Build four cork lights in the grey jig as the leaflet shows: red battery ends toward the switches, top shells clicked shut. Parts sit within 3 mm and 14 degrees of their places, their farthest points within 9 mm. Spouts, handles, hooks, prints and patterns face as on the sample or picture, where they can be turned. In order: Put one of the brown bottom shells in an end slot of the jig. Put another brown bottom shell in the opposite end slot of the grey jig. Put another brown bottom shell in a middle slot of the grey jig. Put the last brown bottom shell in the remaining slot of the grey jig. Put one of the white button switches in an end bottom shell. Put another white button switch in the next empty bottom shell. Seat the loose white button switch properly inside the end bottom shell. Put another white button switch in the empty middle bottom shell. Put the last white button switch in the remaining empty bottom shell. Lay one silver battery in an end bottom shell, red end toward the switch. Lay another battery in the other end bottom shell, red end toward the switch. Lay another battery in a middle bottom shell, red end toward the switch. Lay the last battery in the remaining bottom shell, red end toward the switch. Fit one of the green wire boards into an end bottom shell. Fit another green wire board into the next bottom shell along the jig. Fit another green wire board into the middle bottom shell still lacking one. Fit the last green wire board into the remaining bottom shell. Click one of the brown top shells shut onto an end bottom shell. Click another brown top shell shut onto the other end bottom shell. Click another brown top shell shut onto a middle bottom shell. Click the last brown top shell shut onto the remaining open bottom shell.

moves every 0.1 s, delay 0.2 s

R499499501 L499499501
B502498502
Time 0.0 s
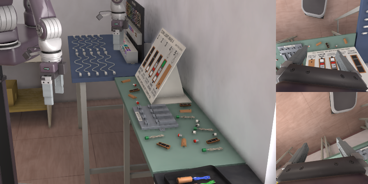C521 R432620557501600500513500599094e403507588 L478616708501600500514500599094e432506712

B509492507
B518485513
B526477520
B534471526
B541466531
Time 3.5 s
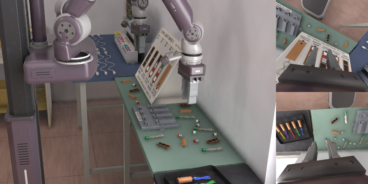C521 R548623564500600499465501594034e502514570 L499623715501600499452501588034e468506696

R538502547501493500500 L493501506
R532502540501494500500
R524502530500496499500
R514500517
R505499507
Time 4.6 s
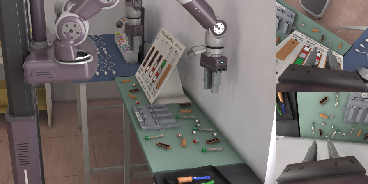C521 R568624589500600499455501589034e512525584 L495624719501600500449500586034e466506699

R498498499 L498499499
hold
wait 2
R499500499
R499503499e501505499 L499503500e501504500
R499509499e501511500 L499509500e501511500
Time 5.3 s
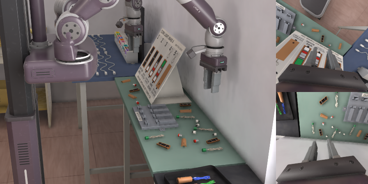C521 R567624588500600500455501589034e512525584 L495624719501600500449500586034e466506699

R499516500e501518500 L499516499e501518500
R499523500e502523500 L499522499e503522501
R499525500e502524500 L499524500e504524502
R499522499e502522500 L499522500e502522501
R499519499e501521500 L499519499e501521500
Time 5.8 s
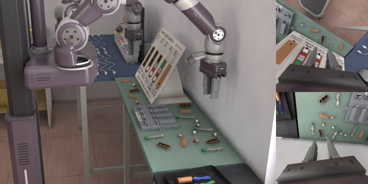C521 R567632588500600500455500589034e512534584 L495632719500600500449500586034e467515700

R499518499e500521500 L499518499e501520500
R499518500e501521500 L499519499e501521500
R499519500e501521500 L499519500e501521500
R499518500e501520500 L499518500e500520500
R499518499e500520500 L499518500e501520500
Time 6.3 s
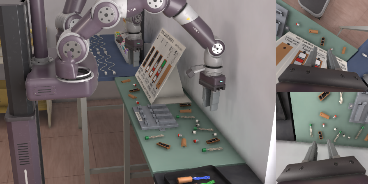C521 R567643588500600500455501589034e512545584 L495644719501600500449500586034e467526700

R499518499e500520500 L499518500e501520500
R499518500e501520500 L499518499e501520500
R499515500e500518500 L499514499e499517498
R499508500e499513500 L499508500e497512497
hold
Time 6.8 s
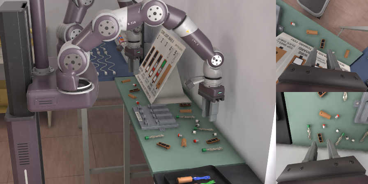C521 R567654588500600500455501589034e512555584 L495654719500600500449500586034e467536699

hold
hold
hold
hold
R499505499 L499505499
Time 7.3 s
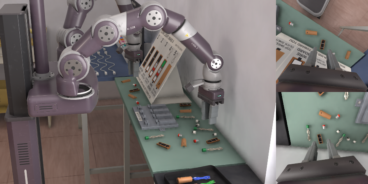C521 R567655588500600500455501589034e512556584 L495655719501600500449500586034e466537699

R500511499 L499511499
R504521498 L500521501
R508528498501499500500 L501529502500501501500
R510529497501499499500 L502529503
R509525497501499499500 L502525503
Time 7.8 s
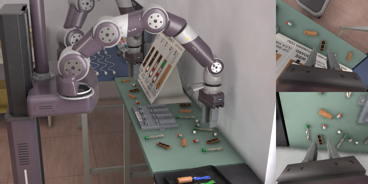C521 R569661588500600500454500589034e515563583 L495662720500600500449500586034e471543702

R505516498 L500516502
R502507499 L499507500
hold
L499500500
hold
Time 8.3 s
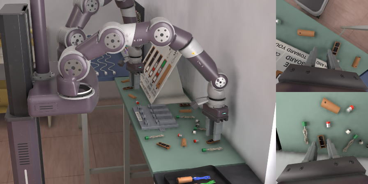C521 R572671587500600501453499588034e518570583 L496672721499600500450500586034e475549705

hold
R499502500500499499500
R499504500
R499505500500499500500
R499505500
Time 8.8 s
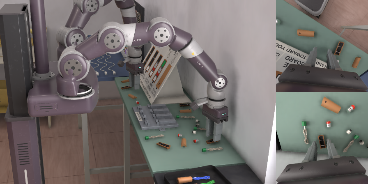C521 R572672587501600501453500588034e518570583 L496672721500600500450500586034e475550706

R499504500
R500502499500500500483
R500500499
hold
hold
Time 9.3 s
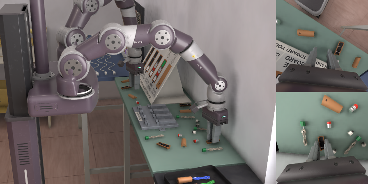C521 R573674587501600501452500588020e519572583 L496672721500600500450500586034e475550706

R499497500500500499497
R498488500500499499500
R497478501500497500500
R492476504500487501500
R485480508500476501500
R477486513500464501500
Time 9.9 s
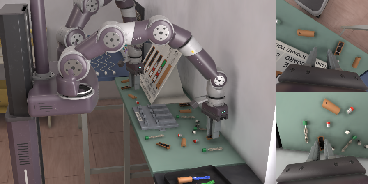C521 R571667588501600501445500583020e517566583 L496672721500600500450500586034e475550706

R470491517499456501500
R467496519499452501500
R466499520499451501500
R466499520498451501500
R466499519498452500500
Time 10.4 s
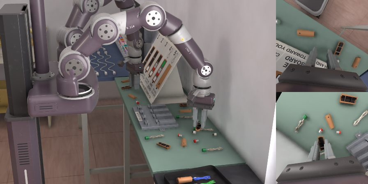C521 R556663597500600499402501520020e509555589 L496672721500600500450500586034e475550706

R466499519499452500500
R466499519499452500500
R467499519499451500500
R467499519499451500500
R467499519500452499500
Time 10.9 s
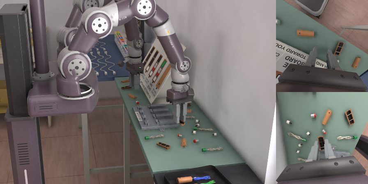C521 R538663608504600496424501435020e500548597 L496672721500600500450500586034e475550706

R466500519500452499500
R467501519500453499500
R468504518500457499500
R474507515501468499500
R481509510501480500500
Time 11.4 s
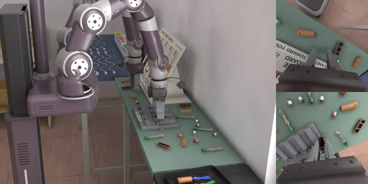C521 R521664618508600500501500400020e491544604 L496672721500600500450500586034e475550706

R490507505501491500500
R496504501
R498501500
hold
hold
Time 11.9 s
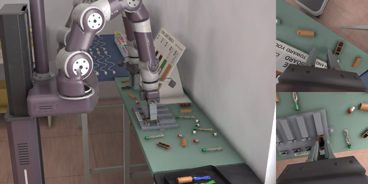C521 R516667621509600502519500402020e490545606 L496672721500600500450500586034e475550706

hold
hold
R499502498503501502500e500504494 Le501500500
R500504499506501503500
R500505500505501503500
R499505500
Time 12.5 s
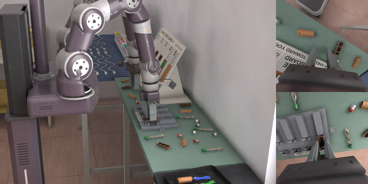C521 R516668621506600506518505402020e490546604 L496672721500600500450500586034e475550706

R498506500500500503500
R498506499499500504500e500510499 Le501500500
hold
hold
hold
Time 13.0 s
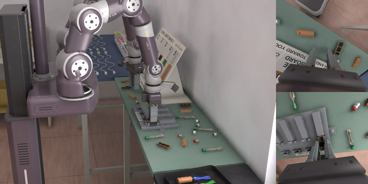C521 R516669622501600507517507402020e490549603 L496672721500600500450500586034e475550706

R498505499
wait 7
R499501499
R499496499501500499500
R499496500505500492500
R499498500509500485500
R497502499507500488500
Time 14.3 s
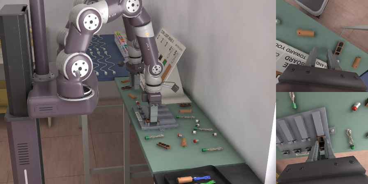C521 R516668622503600508517508402020e486549600 L496672721499600500450500586034e475549706

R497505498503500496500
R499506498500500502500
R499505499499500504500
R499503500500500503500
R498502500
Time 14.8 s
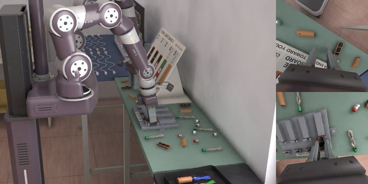C521 R516669622513598515518513403020e473557593 L496672721500600500450500586034e475550706

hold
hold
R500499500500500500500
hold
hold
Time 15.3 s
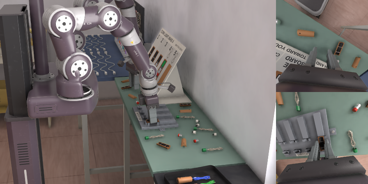C521 R516670622512598515518513403020e472559592 L496672721500600500450500586034e475550706

hold
R499500499500500500514 L499492499
L498486501
L494486505
L489490509500501500500
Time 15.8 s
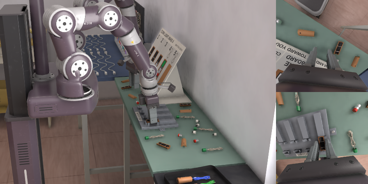C521 R516670622511598515519513403034e472559592 L496669721500600500450500586034e474547705

L482496515500502500500
R499499500 L479502519
R499496499 L480508518501501500500
R499492497500502500500 L484512513501501500500
R501491488500508501500 L490510507
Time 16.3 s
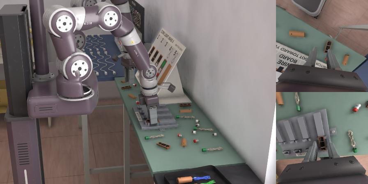C521 R516669622512598515518513403034e472558592 L487668729500600500452500588034e468547710

R503492477499515502500e503490494 L496505502e500504503
R506494464497522503500 L499501500e500501502
R508496455496527504500
R509498451496529505500
R509501450496530506500 L499499499
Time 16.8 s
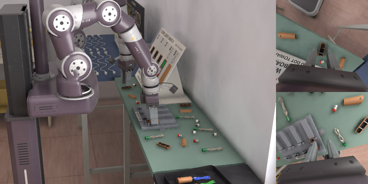C521 R519665608511599509487511401034e473553588 L485671731500600500452500588034e468549713

R509503449496530506500
R509506450497528506500
R507510458498521505500
R505512468498514504500
R503509481498507502500
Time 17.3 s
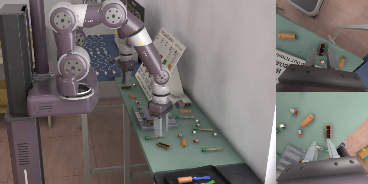C521 R524668583502600502441503419034e481555580 L485671731500600500452500588034e468549713

R501505492
hold
R499500499
hold
hold
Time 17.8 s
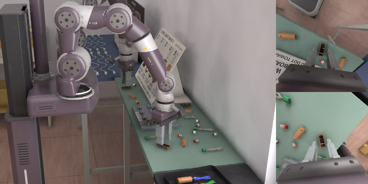C521 R525671578501600500436501423034e484558578 L485671731500600500452500588034e468549713

hold
L499502500500501500500
L499505500500502500500
L500507500500502499500
L500506499
L499504499
L499502499500500500483
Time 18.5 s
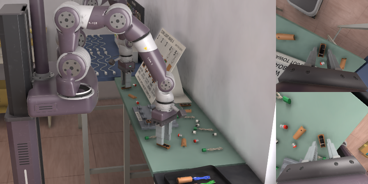C521 R525671578501600500436500423034e484558578 L485674731500600500454500589034e469551714

hold
hold
hold
L500498500
L500489500500501500500
L500480498500504500500
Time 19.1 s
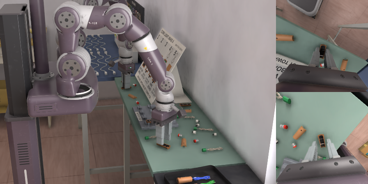C521 R525671578501600500436500423034e484558578 L485675731500600500454500589020e469552715

L501479491500514500500
L504483483500526501500
L508489474500538501500
L510493468499547501500
L510496464499551501500
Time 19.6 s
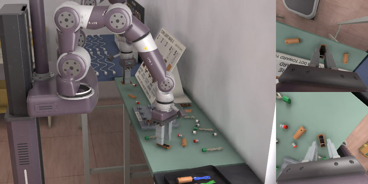C521 R525671578501600500436500423034e484558578 L487667727500600501480499598020e468544707

L510498463500552501500
L511500463500552501500
L512500463500552501500
L511500463500551501500
L510499463500551500500
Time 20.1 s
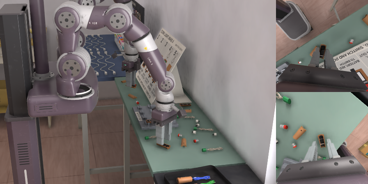C521 R525671578501600500436500423034e484558578 L493665708498600502568500574020e474542694

L511499463500552500500
L511500463501552500500
L511500463501552499500
L511500463500552499500
L511500463500552499500
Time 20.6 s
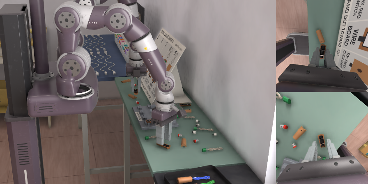C521 R525671578501600500436500423034e484558578 L499665688500600506599501487020e478542679

L510501463500552499500
L511502464500551499500
L511503465500548499500
L508505470499537499500
L506505477499524499500
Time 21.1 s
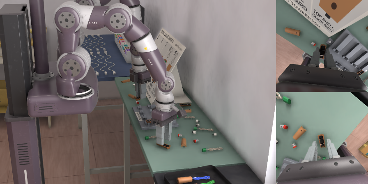C521 R525671578501600500436500423034e484558578 L506666669506600504547501412020e482542666

L503504487499512499500
L500503494
hold
hold
hold
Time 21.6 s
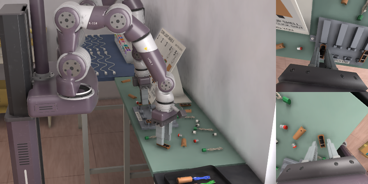C521 R525671578501600500436501423034e484558578 L508668660508600502518500402020e484543662

hold
hold
L500502501499499500500
L500504501498498500500
L499505501498499501500
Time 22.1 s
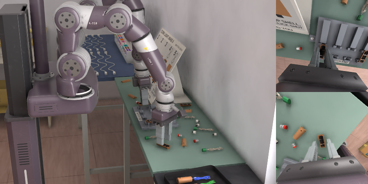C521 R525671578501600500436501423034e484558578 L508668660508600501518499402020e485544662

L498505501499500502500
L499505501499500503500
L499504501499500504500
hold
hold
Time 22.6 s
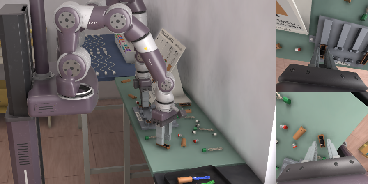C521 R525671578501600500436501423034e484558578 L508671660504600499519498402020e488546663

hold
L499499500
hold
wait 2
R499502500 L499499500500500500514
R499505500
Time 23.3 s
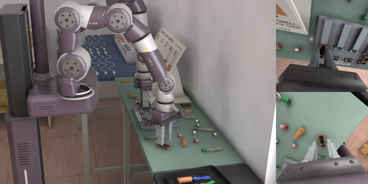C521 R525671578501600500436501423034e484558578 L508671660503600499519498402020e488546663

R499506500
R499506500
R499504500
R499502500500500500483
L500495500500499500500
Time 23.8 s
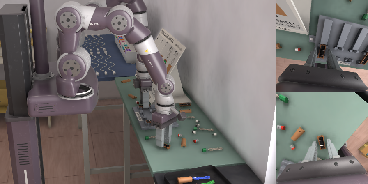C521 R525674578500600500436500423034e485560578 L508671660503600499519498402034e488546663

L501490497500497500500
L506489488500486500500
L512491479500474500500
L519493470499462500500
R500498500 L525496465499454500500
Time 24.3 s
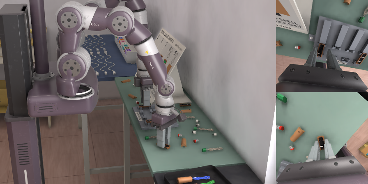C521 R525674578500600500436500423020e485560578 L510667657503600499533498406034e486544660

R499488501500501500500 L528498468499449499500
R499477503500504500500 L529499474499448499500
R497475510500514500500 L528499482499448499500
R495480520500526501500e495484508 L529499489499448499500e505508495
R493486531501538501500e501485513 L529499498500449498500e505508498
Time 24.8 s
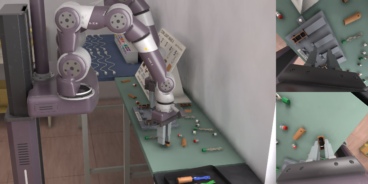C521 R525668578501600500432501426020e482555579 L525666641503600501593497465034e489549651

R491492539502547502500e501489517 L530500505500449499500
R490496544502552501500e499495518 L530500513500448499500
R490498545502552501500e497498519 L530500520500448498500
R490499545503552500500e496500519 L530500528501449498500
R489500545503553500500e496500520 L531500534501449498500
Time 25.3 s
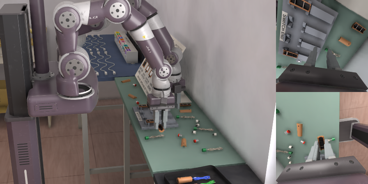C521 R521663597500600502400500496020e481550587 L541666643502600504583496556034e495557653

R489500545503553499500 L529502543501450498500
R490500545502552499500 L527506549501452499500
R490502545502551499500 L519510549501463499500
R491504543502547498500 L510512543501476499500
R492507535502535498500 L503509528501488499500
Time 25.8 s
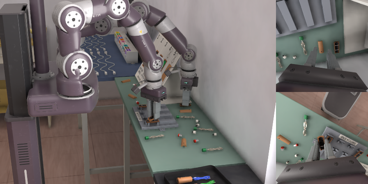C521 R516663621505600504439500579020e478550599 L556668664499600506507494600034e503569666

R493508526502522498500 L499505512
R496507514501511499500 L499501503
R498504505
hold
hold
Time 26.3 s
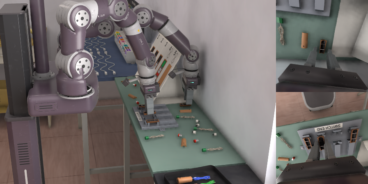C521 R513667635509600502482500598020e477553606 L558671674498600507491493599034e504572670

hold
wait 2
R499502500497499498500
R500504500495498497500
R499505499496499498500
R498505499498500500500
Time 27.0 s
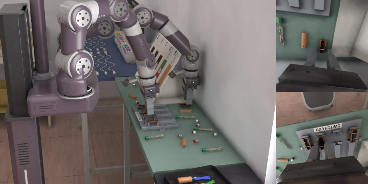C521 R513668635510599500480502598020e477554608 L558671674499600507492493599034e504572670

R498504499499500503500
R499503500499500504500
R500502500
hold
hold
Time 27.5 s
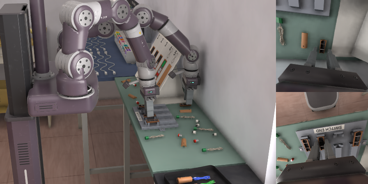C521 R513670635507600496480505598020e479556610 L558671674499600507492493599034e504572670

R499499500500500500500
hold
hold
hold
R499499499500500500515
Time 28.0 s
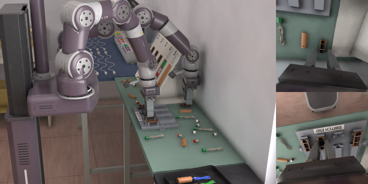C521 R513670635507600496480505598020e479556610 L558671674498600507492493599034e504572670

hold
hold
hold
R500498500
R500494499
R505491496501501499500 L498499500501500500495
